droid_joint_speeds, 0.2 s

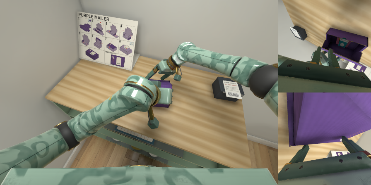R joints 76 26 -90 63 123 -64 21, 574 -91 897, 5 53 -85, -40 79 47, 110. L joints 38 4 -59 122 53 -115 97, 385 -91 1007, 48 -46 -75, 32 88 -34, 24. Torso joints 374. Base. Head 0 55. Camera 126 0 1399, 57 0 -82, 0 -100 0

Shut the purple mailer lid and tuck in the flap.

[0.00, 0.02, 0.01, 0.01, 0.01, -0.01, -0.01, 0.00, 0.08, 0.10, 0.06, -0.31, -0.12, 0.46, -0.30, 1.00, 0.000, 0.000, 0.000, 0.00, 0.00, 0.00]
